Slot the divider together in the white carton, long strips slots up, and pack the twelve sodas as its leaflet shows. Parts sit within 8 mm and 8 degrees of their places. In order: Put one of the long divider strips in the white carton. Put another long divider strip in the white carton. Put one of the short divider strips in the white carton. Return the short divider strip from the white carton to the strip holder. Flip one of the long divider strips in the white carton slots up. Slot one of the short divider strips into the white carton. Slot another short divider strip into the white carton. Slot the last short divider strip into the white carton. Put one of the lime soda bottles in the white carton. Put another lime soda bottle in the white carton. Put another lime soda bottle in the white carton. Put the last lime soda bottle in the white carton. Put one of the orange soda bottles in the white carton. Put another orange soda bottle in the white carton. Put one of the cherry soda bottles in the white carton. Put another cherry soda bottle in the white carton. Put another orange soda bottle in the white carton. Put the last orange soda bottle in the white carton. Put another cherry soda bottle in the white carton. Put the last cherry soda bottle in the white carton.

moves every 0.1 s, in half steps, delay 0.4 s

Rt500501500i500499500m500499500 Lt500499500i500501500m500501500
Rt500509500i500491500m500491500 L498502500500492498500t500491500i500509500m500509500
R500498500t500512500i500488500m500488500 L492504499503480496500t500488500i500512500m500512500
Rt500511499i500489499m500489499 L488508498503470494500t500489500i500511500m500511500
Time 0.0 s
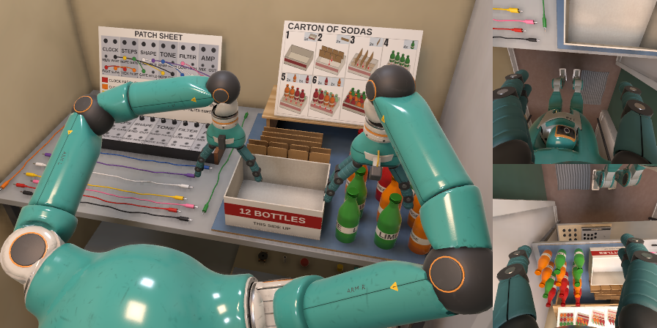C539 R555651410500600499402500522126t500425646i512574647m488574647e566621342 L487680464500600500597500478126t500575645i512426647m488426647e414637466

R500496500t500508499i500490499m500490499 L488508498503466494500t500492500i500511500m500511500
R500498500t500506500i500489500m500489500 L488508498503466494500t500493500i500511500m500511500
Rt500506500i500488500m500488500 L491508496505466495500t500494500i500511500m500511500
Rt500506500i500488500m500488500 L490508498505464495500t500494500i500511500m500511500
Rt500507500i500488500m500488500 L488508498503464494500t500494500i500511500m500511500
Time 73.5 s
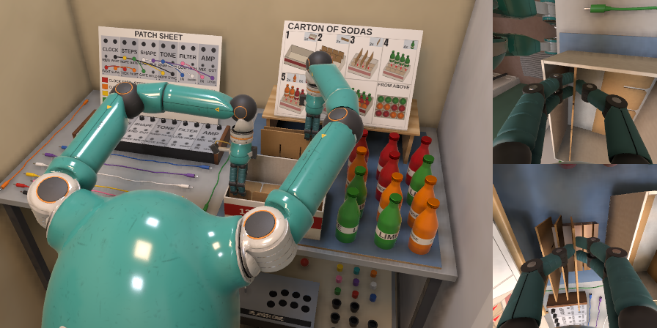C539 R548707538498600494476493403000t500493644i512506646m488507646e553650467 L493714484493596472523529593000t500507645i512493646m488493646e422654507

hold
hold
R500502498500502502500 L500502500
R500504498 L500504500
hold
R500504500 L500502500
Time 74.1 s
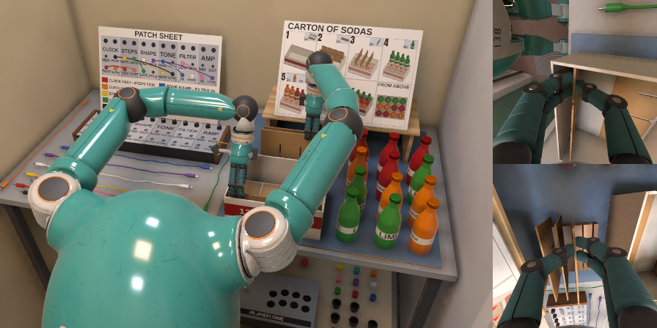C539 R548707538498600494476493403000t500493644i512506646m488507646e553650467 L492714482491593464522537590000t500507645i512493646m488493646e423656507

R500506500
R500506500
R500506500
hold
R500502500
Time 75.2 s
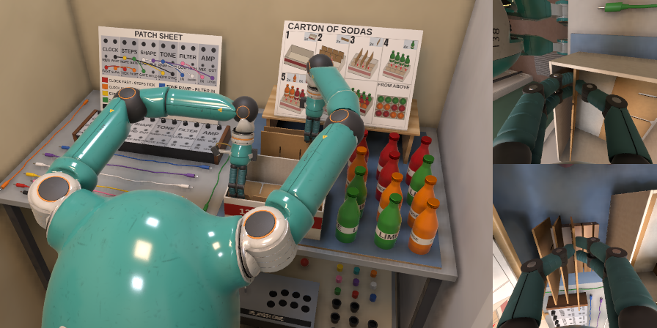C539 R548709537497600493475493403000t500493644i512506646m488507646e554651466 L492715482491593464523537590000t500507645i512493646m488493646e423657507

R500512500
hold
hold
Rt500516492i500487494m500486494
Rt500506497i500495498m500495498
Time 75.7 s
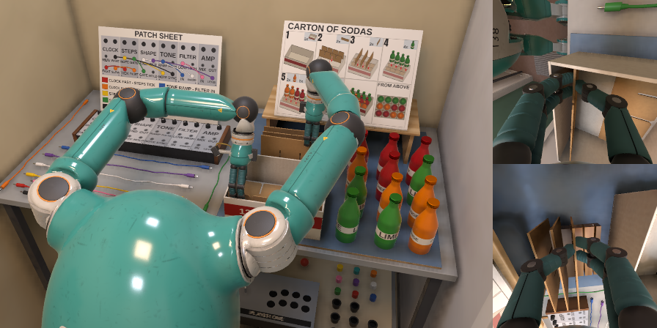C539 R548713537497600493475493403000t500493644i512506646m488507646e555653466 L492715482491593464523537590000t500507645i512493646m488493646e423657507

Rt500499500i500501500m500501500
R502502500t500498500i500502500m500502500
Rt500497500i500503500m500503500
Rt500497500i500503500m500503500
Rt500497500i500503500m500503500
Ri500504500m500503500
Rt500498500m500503500
Rt500498501
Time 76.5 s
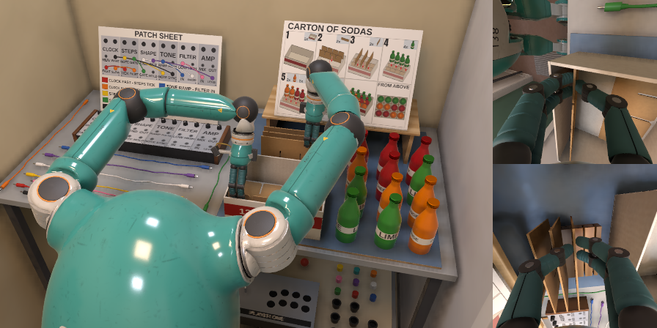C539 R548713537497600493475493403004t500489644i512510646m488510646e555653466 L492715482491593464522537590000t500507645i512493646m488493646e423657507

R500496500t500498501
R500480500
R499466496
R488466476506500499500
R476474453511498496500
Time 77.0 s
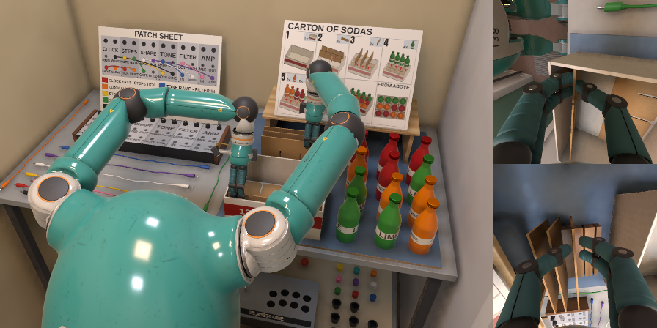C539 R548712537497600493475493403011t500485645i512514646m488514646e555653466 L492715482491593464522537590000t500507645i512493646m488493646e423657507

R469480436515498495500 Lt500480489
R465486425517498495500
R460490418519496495500
R455492411519496495500
R452500404515498495500e536482425
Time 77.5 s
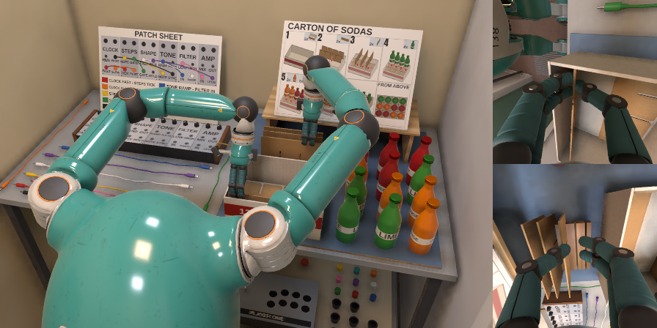C539 R543705528499600501476501403012t500485645i512514646m488514646e564645455 L492715482491593464522537590000t500507645i512493646m488493646e423657507

R454516406509498497500e525488441
R461538422
R477564457
R492582488
R499584506
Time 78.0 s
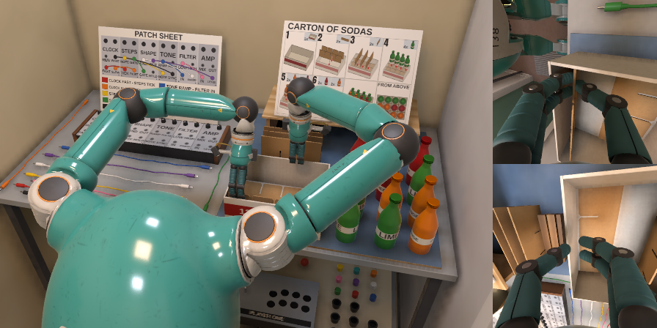C539 R531706502504598518479518404012t500485645i512514646m488514646e575641435 L492715482491593464523537590000t500507645i512493646m488493646e423657507

R502572511500500500500
R504554509
R503540509
R503532509e496504511
R501526506e496502509
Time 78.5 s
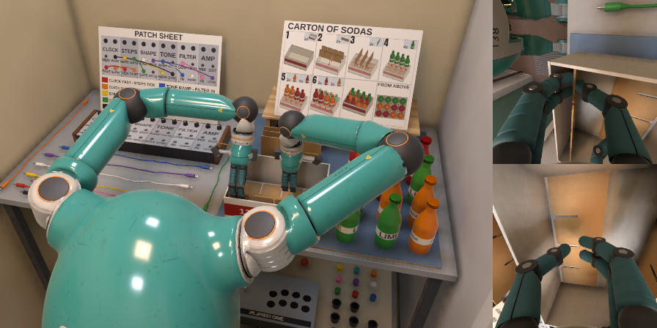C539 R529724499503599517479517404012t500485645i512514646m488514646e577647437 L492715482491593464522537590000t500507645i512493646m488493646e423657507

R499514504
hold
hold
hold
R500502500
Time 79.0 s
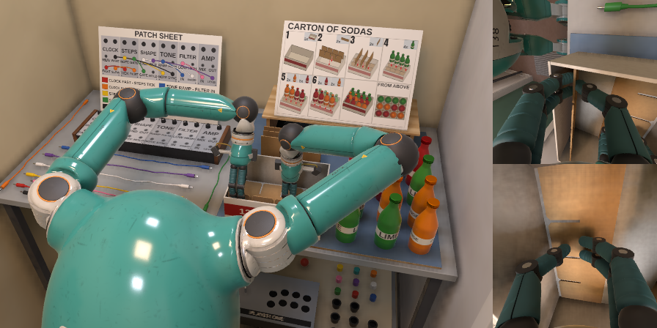C539 R529733501503599517479517404012t500485645i512514646m488514646e576650440 L492715482491593464522537590000t500507645i512493646m488493646e423657507

R500508500
R500508500
R500506502500500498500
Ri500501501m500501501
R502502500
R499504492496500501500i500502501
R497506481487500504500i500502501m500502501
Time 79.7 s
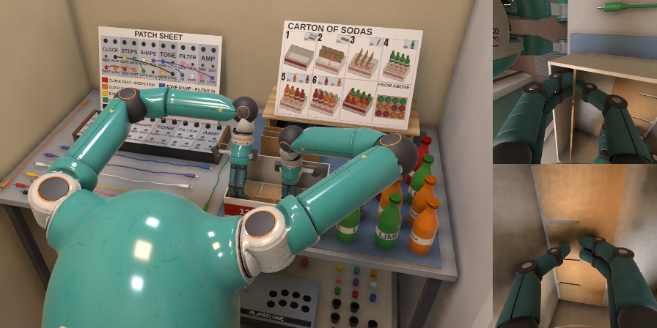C539 R529734501503598517479517404011t500485645i512513646m488514646e576650441 L492715482491593464523537590000t500507645i512493646m488493646e423657507

R495506473483500505500
R493506468481500503500i500504502m500504502
R492506466479500502500m500505502
R492504466479500504500i500505502
R494504466481500505500m500506502
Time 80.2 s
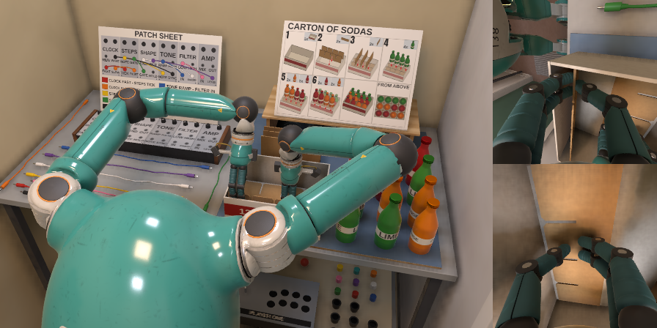C539 R529734498502599510479510403010t500485645i512512646m488512646e576650441 L492715482491593464522537590000t500507645i512493646m488493646e423657507

R494502466481500505500
R493500468481500505500t500499500
R493502468481498505500i500499499m500499499
R496502477485498503500i500498499m500497499
hold
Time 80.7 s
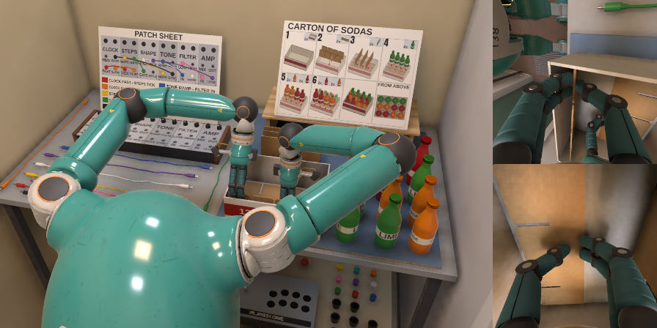C539 R527734490499600495478494403014t500485645i512516647m488516647e576650441 L492715482491593464522537590000t500507645i512493646m488493646e423657507

hold
hold
hold
Rt500500501
hold
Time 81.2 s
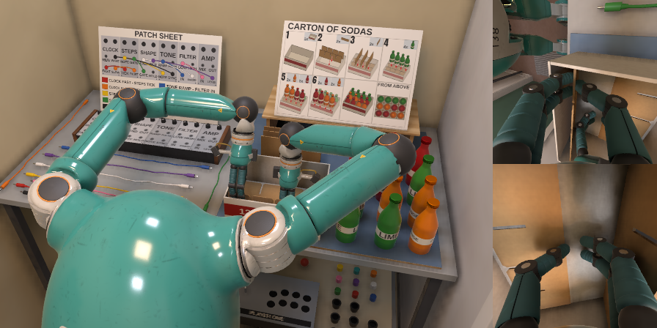C539 R526733484496599484479483404013t500484645i512515647m488515647e576651442 L492715482491593464523537590000t500507645i512493646m488493646e423657507

R500498502500500500500
R501494506502500498500
R503494517509500497500
R506496525515500497500
R506498525515500497500
R504498523513500496500
R503498515
hold
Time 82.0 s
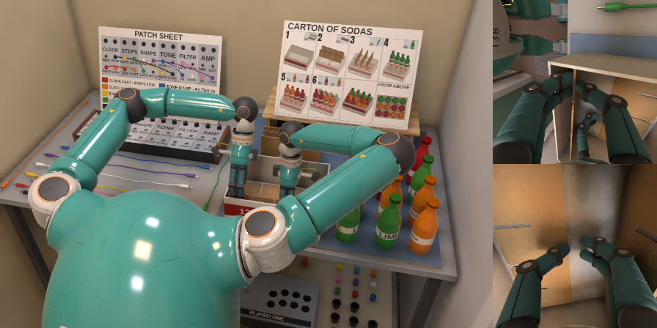C539 R526732488498599490479489403013t500484646i512515647m488514647e576650441 L492715482491593464523537590000t500507645i512493646m488493646e423657507

R500500500502500500500
hold
hold
hold
Rt500493502i500507502m500507502
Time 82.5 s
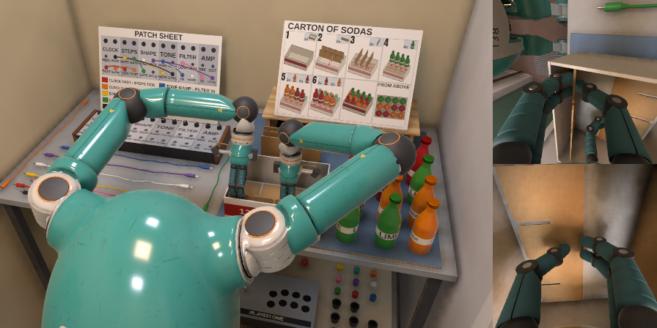C539 R527732491499600495479495402013t500484646i512515647m488514647e576650441 L492715482491593464523537590000t500507645i512493646m488493646e423657507

Rt500475505i500525505m500525505
Rt500459503i500543503m500545503
Rt500452498i500546499m500548498
Ri500536495m500537495
Rt500481495
Rt500491497i500509497
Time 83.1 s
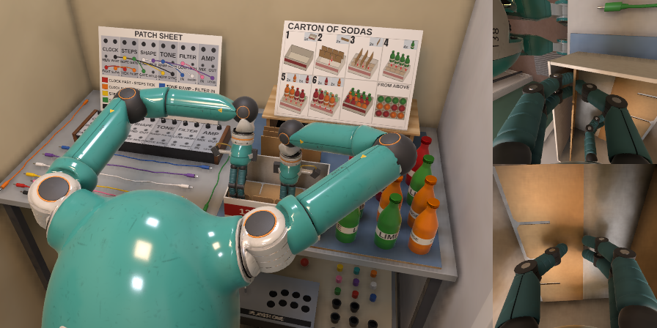C539 R527732491499600496479496402043t500469650i512530651m488529651e576650441 L492715482491593464523537590000t500507645i512493646m488493646e423657507

Rm500502499
hold
R500502500
R501508504
R503512507
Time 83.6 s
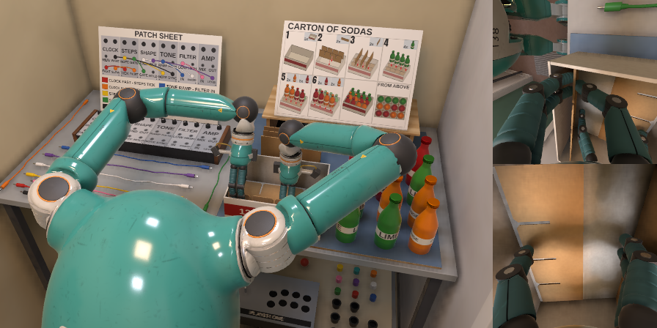C539 R527732491499600496479496402126t500426646i512573647m488574647e576650441 L492715482491593464523537590000t500507645i512493646m488493646e423657507

R501510504
R500506500
R500504500
R502504500
hold
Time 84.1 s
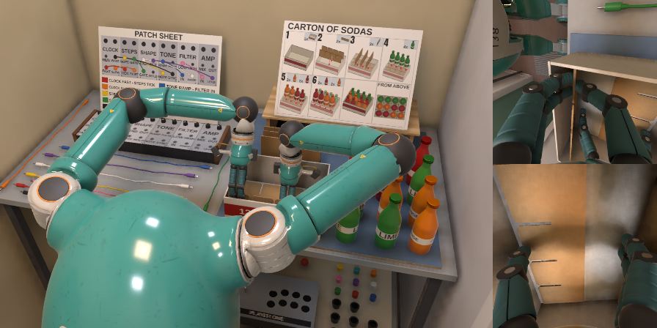C539 R527733492499600496478496402126t500425645i512573647m488574647e576651442 L492715482491593464523537590000t500507645i512493646m488493646e423657507

Rt500501500
R500502500
hold
Rt500501501
hold
Rt500507501i500495500m500495500
R500502498t500513500i500488500m500488500
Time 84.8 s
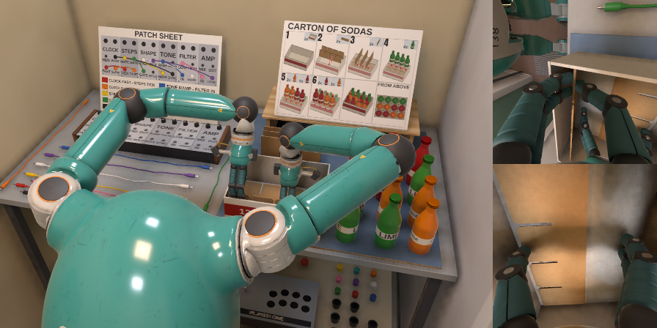C539 R527734492499600497479497402126t500425645i512573647m488573647e576651442 L492715482491593464523537590000t500507645i512493646m488493646e423657507

R499502496i500489500
R499502494t500511500i500489499m500490499
R499502494t500509500i500489499m500490499
R499502494t500508501i500489500m500489500
R499502494t500508500i500489500m500488500
R499502494t500508500i500494500m500495500
R499502494t500510500i500495500m500495500
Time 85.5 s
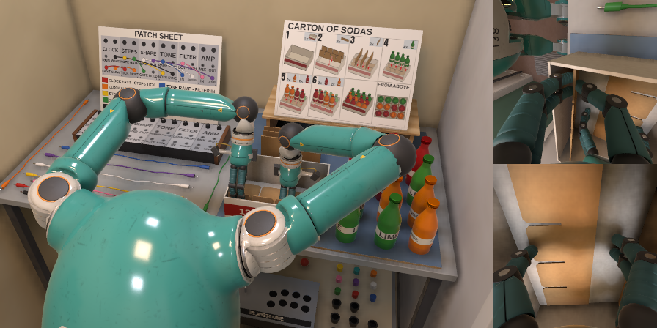C539 R527734491499600497479497402099t500439645i512555646m488556647e576651442 L492715482491593464523537590000t500507645i512493646m488493646e423657507

R499502494t500510500i500498500
R499502494t500502501i500496500m500496500
Rt500511501i500489500m500489500
R499502496t500522499i500483498m500482498
R499502494t500526498i500484498m500483498 Lt500481490i500519491
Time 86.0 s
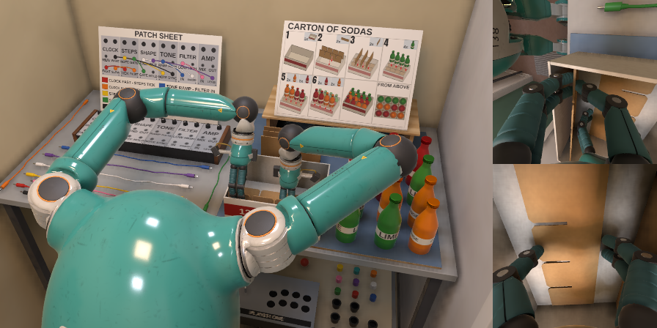C539 R527734490499600497479497402081t500448645i512546646m488546647e576651441 L492715482491593464523537590000t500507645i512493646m488493646e423657507

R499502494t500518499i500486494m500488496
R499502494t500511500i500491495m500493497
Rt500507500i500494496m500495497
R499502496t500506501i500496498m500496499
R499502494t500502500i500503500m500496499
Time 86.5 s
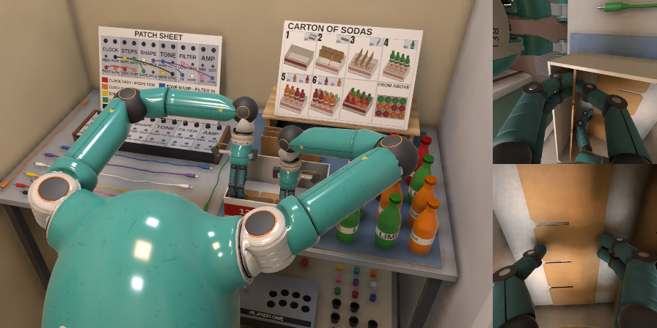C539 R526734488499600497479497402076t500448646i512542645m488541646e577651440 L492715482491593464523537590000t500507645i512493646m488493646e423657507

R499502494t500502500
R499502494t500502500i500503500m500498499
Rt500502500
R499502496t500501500
Ri500502500
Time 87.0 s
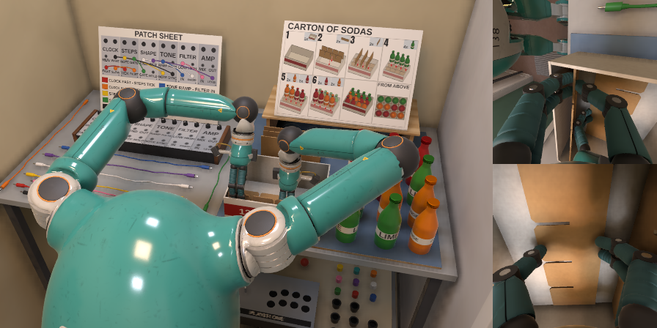C539 R526734488499600497478496402074t500448645i512537642m488542645e577651440 L492715482491593464523537590000t500507645i512493646m488493646e423657507

hold
R500500498m500499499
R500496500
R501492504
R503490517496500501500
R505492527493500503500t500502500i500506504m500504503
R505500527493500503500t500505500
R505506519496502501500t500504500
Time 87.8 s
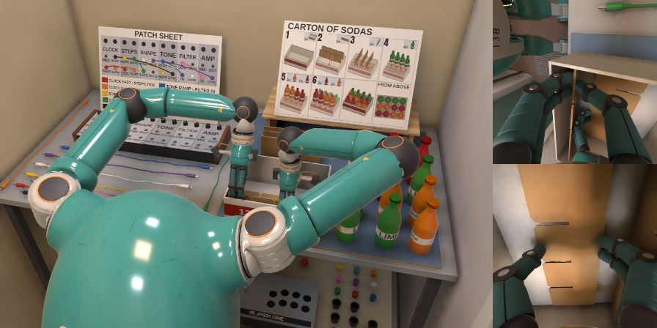C539 R526733487499600496478496403075t500448645i512539642m488541644e577651439 L492715482491593464523537590000t500507645i512493646m488493646e423657507

hold
R500500502500500500500
hold
R500500500 L500500500
R499502494
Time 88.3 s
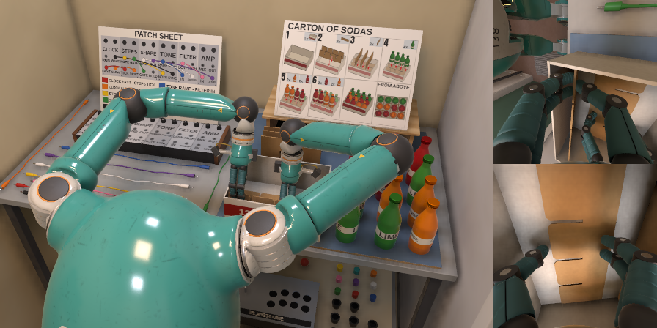C539 R528733493498600491477491403075t500453645i512545646m488545647e575652443 L492715482491593464523537590000t500507645i512493646m488493646e423657507

R498504487
R497502483498502500500
R495502481
R493502481500500500500
R495500481
R496500487
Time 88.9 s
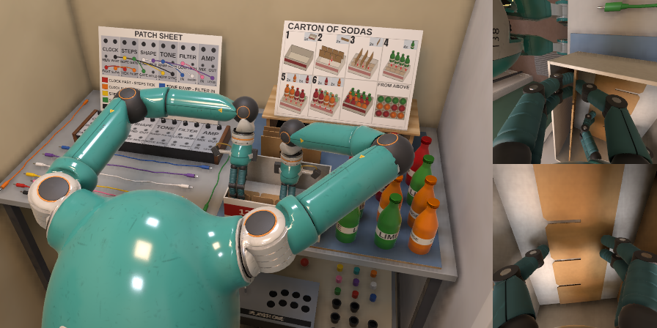C539 R527734491498600491477491403075t500453645i512545646m488545647e576652442 L492715482491593464523537590000t500507645i512493646m488493646e423657507

hold
hold
Ri500501501
Rt500503499i500496497m500498498
R502498502t500508493i500488486m500489487
